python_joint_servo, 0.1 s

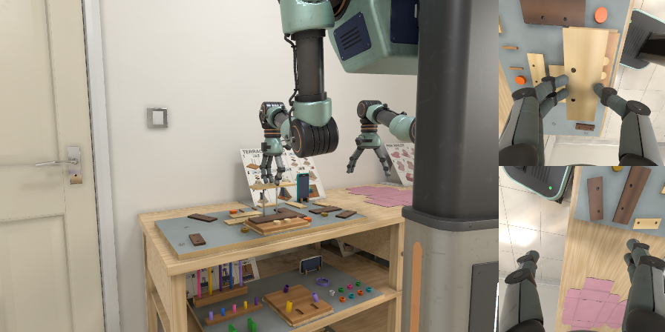R joints 11 -9 101 -9 -111 -32, 467 -192 187, 0 0 -100, 87 50 0, 126, tips 0 -75 146, 12 74 147, -12 74 147. L joints 5 -8 106 -9 -110 13, 436 200 174, 1 0 -100, -96 -27 -1, 36, tips 0 26 145, 12 -27 146, -12 -27 146. Torso joints 870. Base. Camera -530 491 326, 97 -21 -10, -21 -98 -2
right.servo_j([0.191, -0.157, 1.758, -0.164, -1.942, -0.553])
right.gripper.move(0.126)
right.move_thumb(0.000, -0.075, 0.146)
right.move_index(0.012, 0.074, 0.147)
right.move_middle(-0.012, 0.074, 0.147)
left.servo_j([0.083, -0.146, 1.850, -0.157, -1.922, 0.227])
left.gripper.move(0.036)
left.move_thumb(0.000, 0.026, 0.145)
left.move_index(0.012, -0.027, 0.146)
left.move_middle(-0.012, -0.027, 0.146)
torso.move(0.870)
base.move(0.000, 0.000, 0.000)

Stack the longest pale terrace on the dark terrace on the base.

left.servo_j([0.075, -0.147, 1.844, -0.158, -1.900, 0.228])
left.gripper.move(0.022)
left.move_thumb(0.000, 0.007, 0.138)
left.move_index(0.012, -0.011, 0.141)
left.move_middle(-0.012, -0.011, 0.142)
